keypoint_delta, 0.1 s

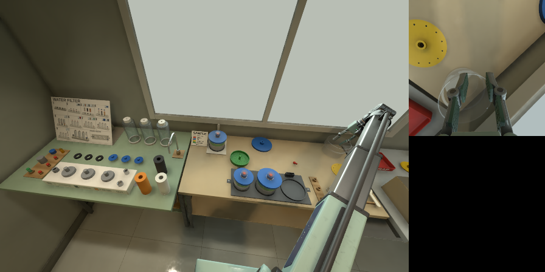R 791 663 680, -36 93 8, -68 -32 66, 32. Base. Camera 801, 0 67 74, 100 0 0

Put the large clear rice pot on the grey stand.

R535481520543504498525516478 B500500500
